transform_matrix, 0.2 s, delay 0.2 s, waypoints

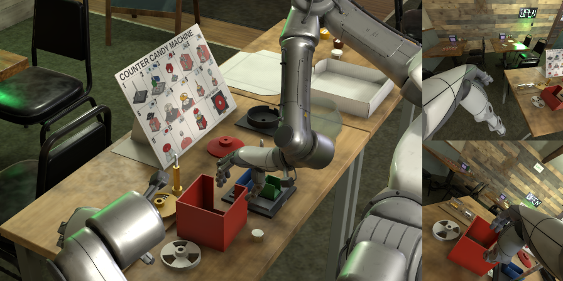R 512 -55 151, 35 2 -94, 94 6 35, 55, tips 13 15 134, 25 87 136, 7 87 135, -11 87 131. L 443 449 392, 8 -54 -84, -99 -14 0, 104, tips 9 10 133, 25 -112 135, 6 -113 135, -11 -113 131. Base. Camera -109 1046 1092, 45 -71 -54, -85 -53 0
right matrix: -0.064 0.936 0.346 0.512 0.998 0.059 0.024 -0.055 0.002 0.347 -0.938 0.151; gripper: 0.055; thumb: 0.013 0.015 0.134; index: 0.025 0.087 0.136; middle: 0.007 0.087 0.135; ring: -0.011 0.087 0.131
left matrix: 0.115 -0.990 0.077 0.443 -0.830 -0.139 -0.540 0.449 0.545 -0.002 -0.838 0.392; gripper: 0.104; thumb: 0.009 0.010 0.133; index: 0.025 -0.112 0.135; middle: 0.006 -0.113 0.135; ring: -0.011 -0.113 0.131
base: 0.000 0.000 0.000

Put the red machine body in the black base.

right matrix: -0.061 0.938 0.341 0.512 0.998 0.056 0.025 -0.055 0.004 0.342 -0.940 0.145; gripper: 0.048; thumb: 0.014 0.020 0.134; index: 0.025 0.082 0.136; middle: 0.007 0.082 0.135; ring: -0.012 0.083 0.131
left matrix: 0.115 -0.990 0.077 0.444 -0.830 -0.139 -0.540 0.449 0.545 -0.002 -0.838 0.392
base: 0.000 0.001 0.000
